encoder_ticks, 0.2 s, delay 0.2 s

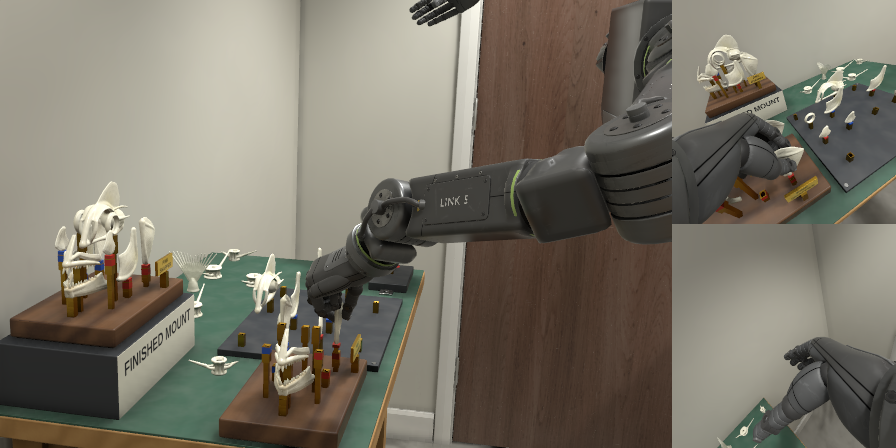R joints 43 132 -26 128 91 -37 119, 426 -404 498, 72 45 -53, 47 -88 -11, 81, tips 13 -10 103, 18 89 104, 3 90 105, -11 90 102, -24 88 86. L joints 46 72 -72 117 53 -32 59, 464 211 96, -5 -44 -90, -99 10 0, 1, tips 13 -33 105, 19 -48 105, 6 -46 106, -8 -35 50, -18 -34 45. Torso joints 766. Base. Camera 306 1133 424, 17 -96 -22, -98 -19 3
2532,3547,1757,3507,3081,1629,3400,81,13,-10,103,18,89,104,3,90,105,-11,90,102,-24,88,86,2576,2863,1224,3382,2651,1683,2714,1,13,-33,105,19,-48,105,6,-46,106,-8,-35,50,-18,-34,45,766,0,0,2048

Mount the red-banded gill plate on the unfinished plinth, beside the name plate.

2532,3547,1757,3507,3081,1629,3400,81,13,-10,103,18,89,104,3,90,105,-11,90,102,-24,88,86,2568,2859,1222,3375,2641,1690,2718,0,13,-41,103,19,-45,104,5,-42,104,-8,-34,51,-18,-34,45,766,0,0,2048
